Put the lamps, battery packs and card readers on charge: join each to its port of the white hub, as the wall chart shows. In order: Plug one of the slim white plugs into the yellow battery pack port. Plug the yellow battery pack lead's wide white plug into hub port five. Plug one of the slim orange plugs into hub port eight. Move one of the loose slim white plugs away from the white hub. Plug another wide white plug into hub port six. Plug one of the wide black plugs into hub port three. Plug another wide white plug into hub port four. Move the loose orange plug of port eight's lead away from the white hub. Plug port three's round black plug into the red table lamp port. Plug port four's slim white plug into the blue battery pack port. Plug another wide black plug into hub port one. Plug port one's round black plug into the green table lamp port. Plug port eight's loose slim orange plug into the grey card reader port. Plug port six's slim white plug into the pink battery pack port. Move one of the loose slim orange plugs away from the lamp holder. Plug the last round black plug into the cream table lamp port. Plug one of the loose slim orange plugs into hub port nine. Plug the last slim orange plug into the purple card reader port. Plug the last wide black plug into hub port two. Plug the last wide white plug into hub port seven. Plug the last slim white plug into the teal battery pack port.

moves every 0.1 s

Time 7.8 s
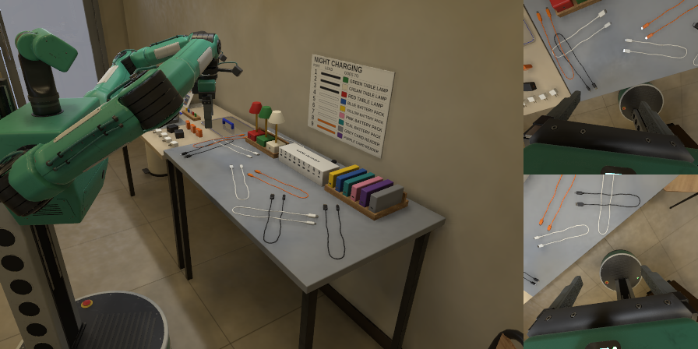C527 R463592530500600500509500400110e446549439 L444601638501600500508499400110e360576667

R499499499 L499499499
B502498502
B507493507
B515486515
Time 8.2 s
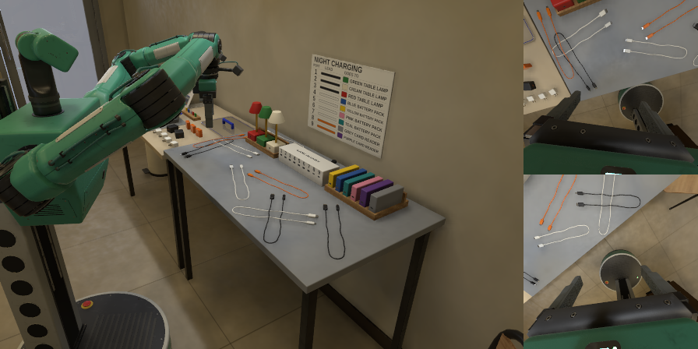C527 R464591531500600499510499401110e448549439 L444601638501600499509499400110e360576666

B523479523
B530473529
B537467535
B543463541
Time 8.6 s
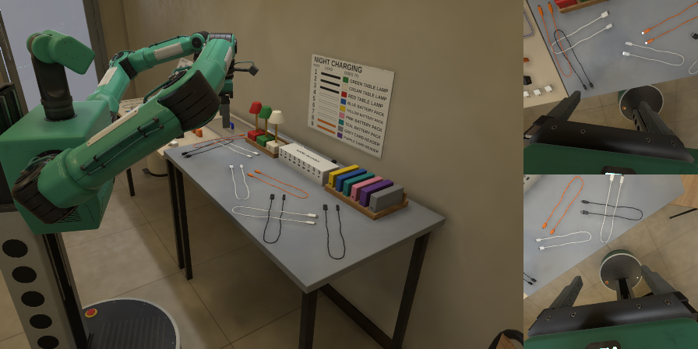C527 R476592531500600499519500402110e466549438 L447601636501600500518499402110e361575658

B547459546
B550457549
B552454551
B553454551
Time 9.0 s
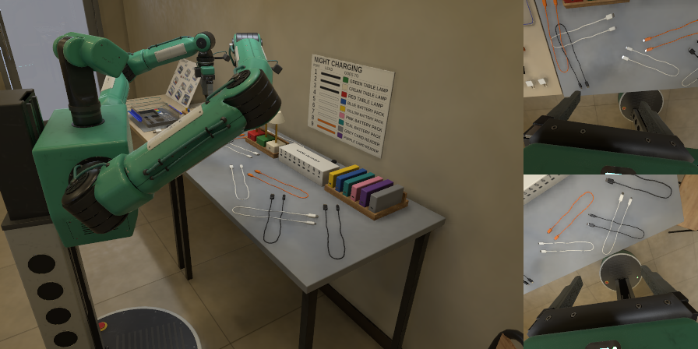C527 R494592534500600499533499405110e497549441 L450601634501600500532499405110e361576644

B554453552
B552455550
B550457548
B546460544
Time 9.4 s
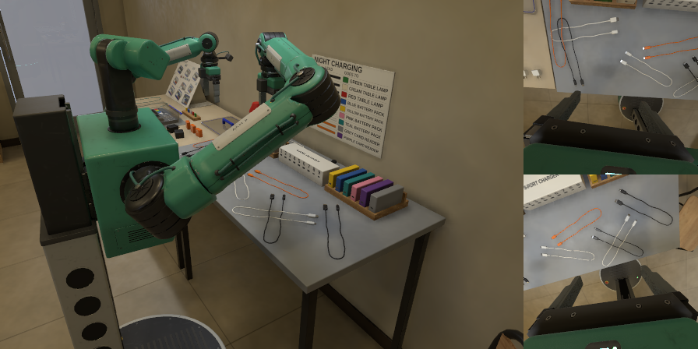C527 R512592540500600500546500411110e528549448 L455601632501600500545499411110e365576629

B540464539
B534469534
B528475528
B520482520
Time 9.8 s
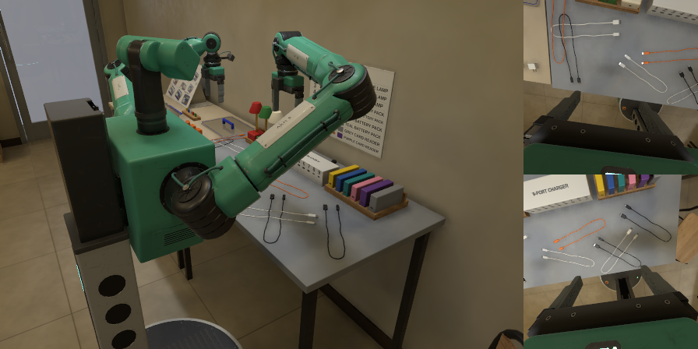C527 R523592545500600499554500416110e549549456 L457601631501600500553500415110e368576619

B512489512
hold
hold
hold
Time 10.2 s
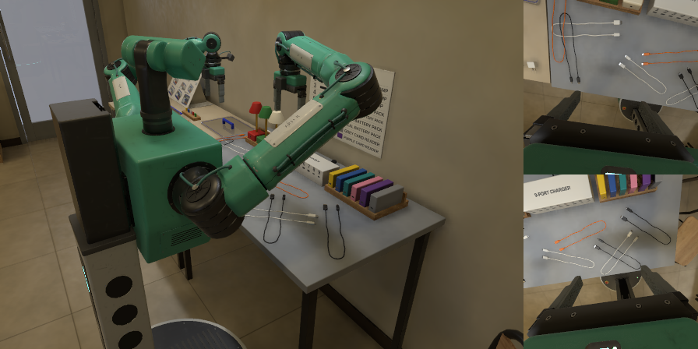C527 R524591546500600499555499417110e554549458 L457601631501600500555499416110e369576617

hold
hold
R504501492500501500500 L504504501501504499496
R506503484501502499492 L507511504502509497484e503512505
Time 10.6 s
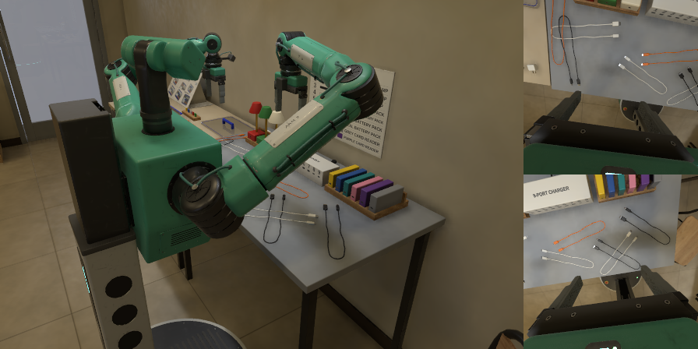C527 R525592544500600499554499416108e554549457 L458603632502600501551500414097e369576617

R512506473501504498500 L512522509503515495500e504522508
R519510462501505498492 L519532514503522492486e502524507
R524513453502506498500 L524541518503528490500
R527514446502508498491e518509445 L528545519503532488484
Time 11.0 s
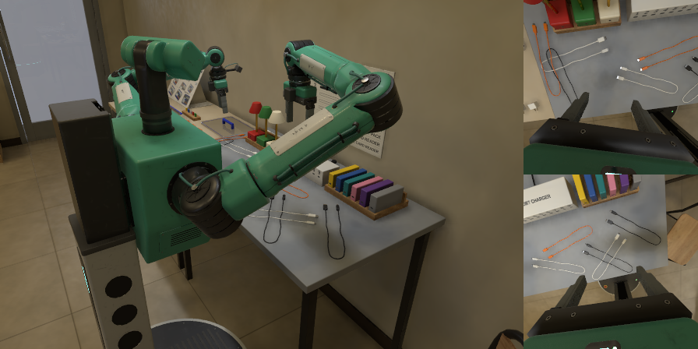C527 R533597528504600502548500412085e560551441 L467617638514599501520499402069e370585620

R528515443502508497500e515510442 L529548519502533487500
R529515443501508497492e512513441 L529548519501534486485
R528515443501508497500e509517441 L528549519499534486500
R529515444501508497492e505518441 L528549518497534486486
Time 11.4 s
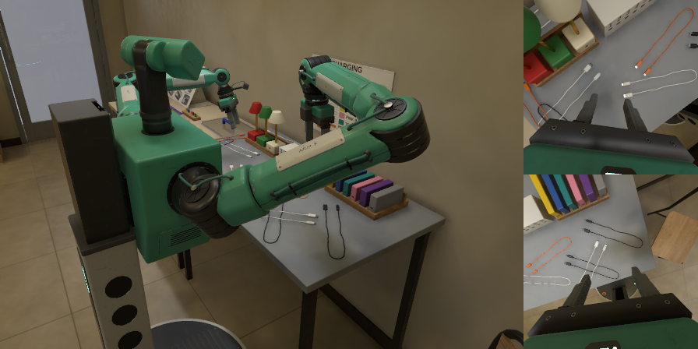C527 R544603504508600504537500407069e564556415 L479638646530595490471499404038e373589622

R529515444501508497500e501520441 L527547517496533487500
R529516443500508497492e498523441 L525546516495531488492e537507513
R529516443500509497500e494526442 L521542513495526490500e537515514
R528515443500508497491e491528443 L516538510496520493500e534517511
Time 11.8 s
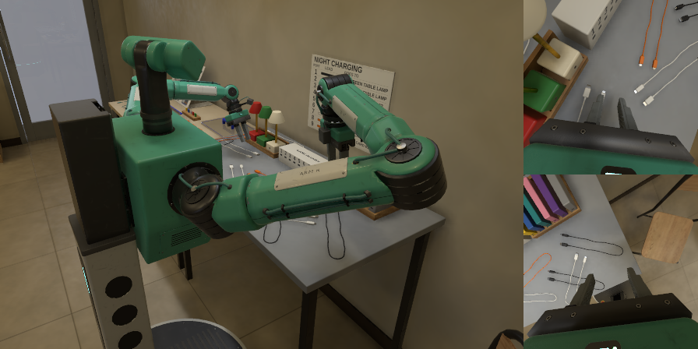C527 R556610481513599504525500403052e563566390 L489657652535588469435499424027e386592626

R528515442501508496500e487531443 L510528506498513495500e527512506
R528515442501508496492e482531445 L505518502499507497500
R528515442500508497500 L502509500
R529515443500509497492 L501503500500500500497
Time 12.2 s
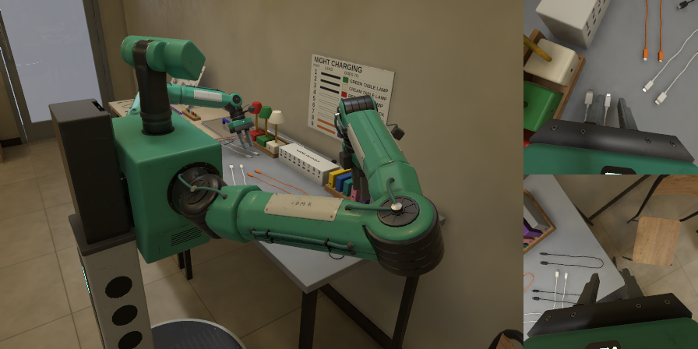C527 R567617457518598503514501401036e554579366 L492664654535587464428500431026e393595628

R529516444500509496500 L500500500500500500497
R528516444500508496493
R527514446500508496500 L499499499
R525513450499507497496
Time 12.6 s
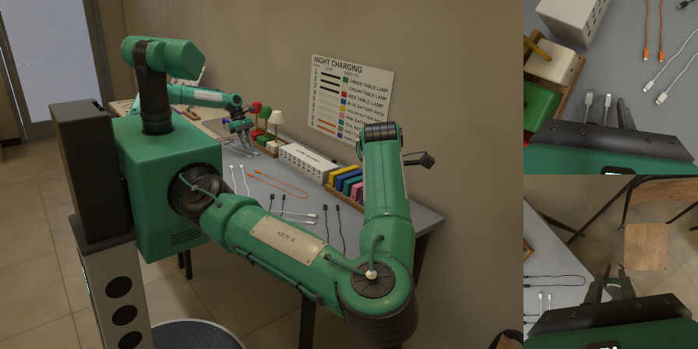C527 R578623435524597501503501400025e542595349 L492664654534587464428500431024e394595628

R520510460499506498500
R514507472499504498500
R508503485
R504501493500501499500
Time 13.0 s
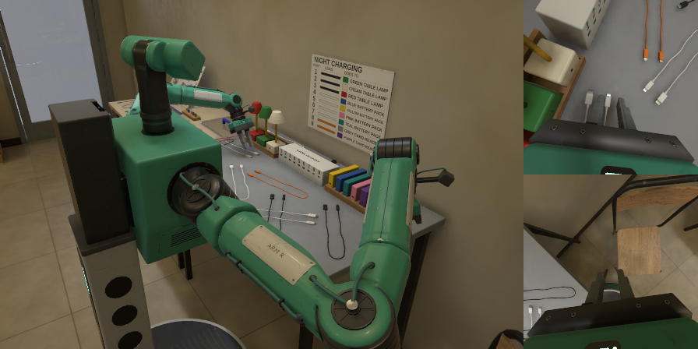C527 R583626424525597500498500400025e535601343 L492664654534587464428500431024e394595628

hold
hold
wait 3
R498498499 L498498499
hold
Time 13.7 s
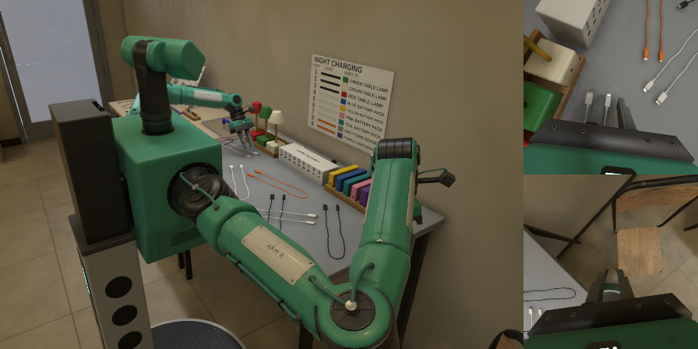C527 R584626424526597500497500400025e534602343 L491664654534587464428500431024e393595628

hold
hold
hold
L501507500500499500500
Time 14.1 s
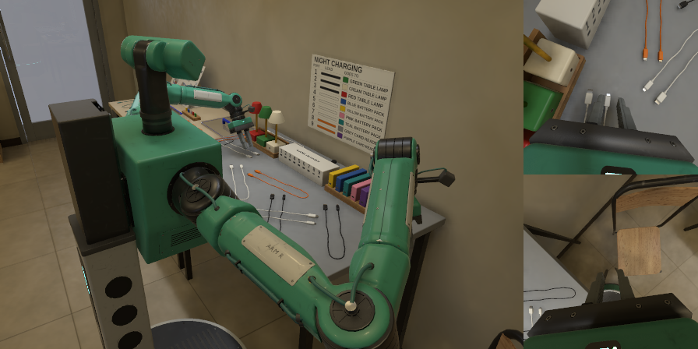C527 R583626424526597500497500400025e534602342 L491664654535587464428500431024e393595628

L502515500
L501523500
L501525500500499499500
L500521499
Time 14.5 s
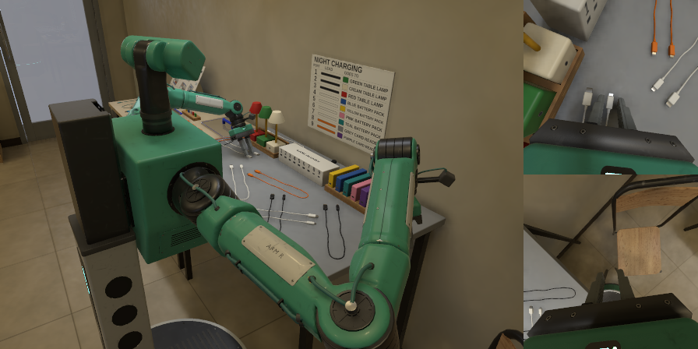C527 R583626424526597500497500400025e534602343 L492674654535586464429500430024e395598628

L499514499
L499507499
L499506500
hold
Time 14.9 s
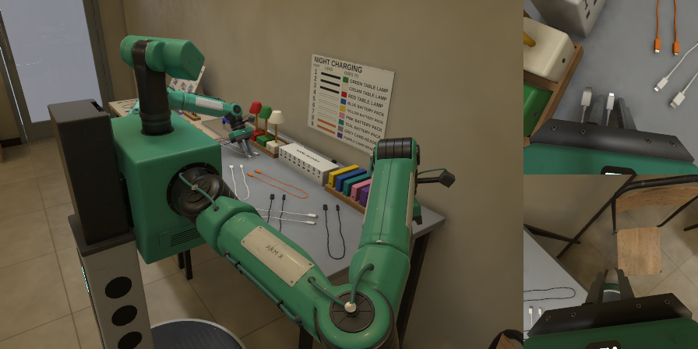C527 R583626424526597500497500400025e534602343 L492676654536586465429501429024e396600628

hold
L498503501500501501496
L497500501500501501476
hold
